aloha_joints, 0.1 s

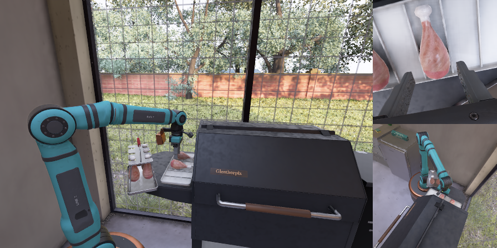R joints -29 -10 112 0 79 -128, 486 232 945, -1 0 -100, -40 -92 1, 60. Base. Camera 303 -665 1380, 25 93 -26, 97 -26 1
[-0.498, -0.180, 1.948, 0.004, 1.385, -2.230, 0.55, 0.000, 0.000, 0.000]

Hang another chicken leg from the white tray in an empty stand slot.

[-0.498, -0.179, 1.964, 0.007, 1.361, -2.230, 0.55, 0.000, 0.000, 0.000]
